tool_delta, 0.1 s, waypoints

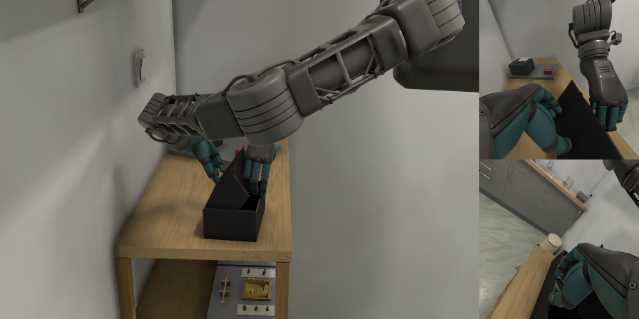R 49 524 1209, -6 100 2, -22 0 -97, 30, tips 15 24 124, 21 69 125, 4 70 125, -13 69 122. L -56 487 1203, 47 88 -7, -8 -4 -100, 50, tips 15 -14 124, 21 -79 125, 4 -79 125, -12 -80 122. Base. Camera 1473, 0 35 94, 100 1 0

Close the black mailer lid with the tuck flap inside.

R513501501499489501499t500500500i500500500m500500500r500501500 L510501526502476500501t501500500i500500500r500500500 B500500500
